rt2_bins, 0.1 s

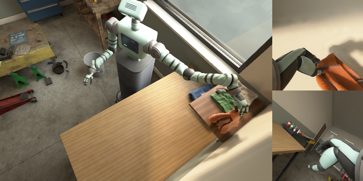R 486 -163 173, 57 26 -78, 81 0 59, 42, tips 13 12 105, 18 67 105, 4 67 105. L 179 911 559, 28 52 -81, -39 -71 -59, 6, tips 13 -26 105, 18 -51 108, 4 -38 98. Base. Camera 788 598 1342, -39 -28 -88, -61 79 3

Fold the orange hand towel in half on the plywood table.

0 128 128 128 128 128 128 120 128 128 128 128 128 128 128 128 128 130 121 132 126 128 125 255 128 128 128 128 128 128 128 128 128 128 128 128
